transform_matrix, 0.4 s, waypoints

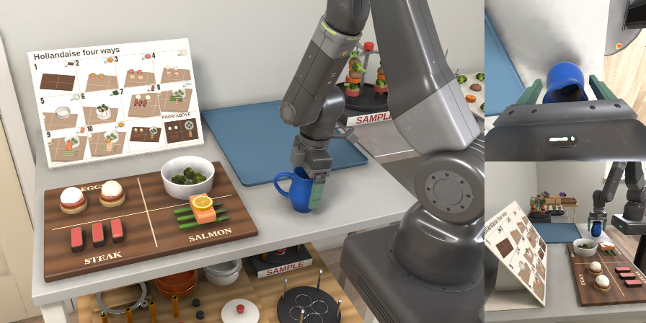R 373 103 48, 0 6 -100, -100 7 0, 95. Base. Camera -384 551 696, 78 -30 -55, -34 -94 3
matrix: -0.068 -0.998 0.000 0.373 -0.996 0.068 0.064 0.103 -0.064 0.005 -0.998 0.048; gripper: 0.095
base: 0.000 0.000 0.000

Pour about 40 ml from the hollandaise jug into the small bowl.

matrix: -0.067 -0.998 0.004 0.373 -0.995 0.067 0.067 0.103 -0.067 0.001 -0.998 0.042; gripper: 0.084
base: 0.000 0.000 -0.001
